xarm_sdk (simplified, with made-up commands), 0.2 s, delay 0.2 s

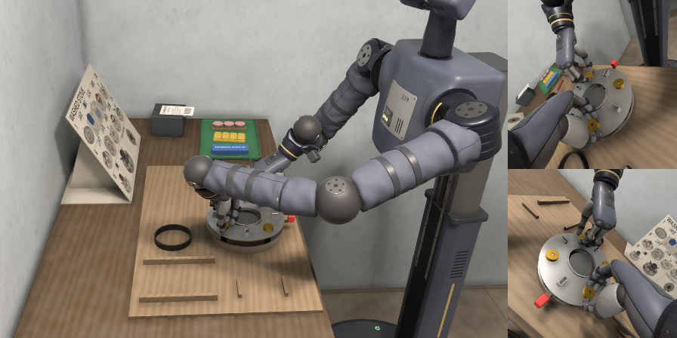R 413 -81 928, 0 0 -100, 100 4 0, 20, tips 15 28 124, 23 64 125, 6 62 124, -9 41 57, -22 41 52. L 539 10 929, 0 0 -100, 65 76 0, 21, tips 15 -29 125, 23 -63 125, 6 -66 126, -10 -41 59, -22 -40 54. Base. Camera 798 1145 1732, -24 -84 -48, -97 24 5
right.set_servo_cartesian([413.2, -81.2, 928.3, 179.8, -0.1, 92.4])
right.set_gripper_position(178)
right.move_thumb(15.1, 28.1, 124.5)
right.move_index(23.5, 64.5, 125.0)
right.move_middle(6.0, 61.9, 124.3)
right.move_ring(-9.5, 40.7, 57.3)
right.move_little(-21.6, 40.5, 51.9)
left.set_servo_cartesian([539.1, 10.3, 929.0, 180.0, 0.2, 139.8])
left.set_gripper_position(182)
left.move_thumb(15.2, -29.1, 124.6)
left.move_index(23.5, -63.4, 125.0)
left.move_middle(6.4, -65.9, 125.6)
left.move_ring(-9.6, -40.9, 59.2)
left.move_little(-21.6, -40.2, 53.6)
base.move(0.0, 0.0, 0.0)

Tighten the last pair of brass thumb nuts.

right.set_servo_cartesian([413.1, -81.8, 927.9, 180.2, 0.2, 140.7])
right.set_gripper_position(318)
right.move_thumb(14.8, 19.9, 123.8)
right.move_index(23.5, 72.4, 125.1)
right.move_middle(6.0, 72.5, 124.5)
right.move_ring(-9.5, 40.8, 60.4)
right.move_little(-21.8, 39.8, 55.5)
left.set_servo_cartesian([537.4, 11.0, 929.0, 179.8, -0.3, 185.7])
left.set_gripper_position(330)
left.move_thumb(15.2, -20.0, 124.5)
left.move_index(23.4, -72.6, 125.0)
left.move_middle(6.5, -75.8, 125.6)
left.move_ring(-9.7, -40.9, 61.4)
left.move_little(-21.7, -39.6, 55.8)
